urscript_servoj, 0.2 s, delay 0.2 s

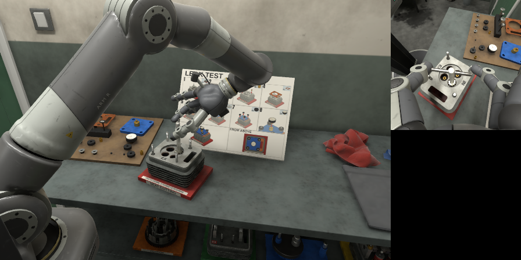R joints 50 42 4 80 -16 126 -101, 479 -255 194, -5 80 -60, 100 7 0, 78, tips 0 -59 176, 30 125 157, 0 42 178, -30 123 159. Torso joints 710. Base. Camera -267 -322 622, 86 1 -52, 1 -100 0
servoj([0.8723, 0.7345, 0.0616, 1.3974, -0.2734, 2.2043, -1.7563])
rq_move(125)
set_thumb([0.000, -0.059, 0.176])
set_index([0.030, 0.125, 0.157])
set_middle([0.000, 0.042, 0.178])
set_ring([-0.030, 0.123, 0.159])
set_torso([0.710])
set_base([0.000, 0.000, 0.0000])

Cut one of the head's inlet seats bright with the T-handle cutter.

servoj([0.7512, 0.5645, 0.0317, 1.4713, -0.3346, 1.9646, -1.6769])
rq_move(159)
set_thumb([0.000, -0.047, 0.175])
set_index([0.030, 0.124, 0.158])
set_middle([0.000, 0.024, 0.175])
set_ring([-0.030, 0.123, 0.158])
set_base([0.000, 0.000, 0.0001])
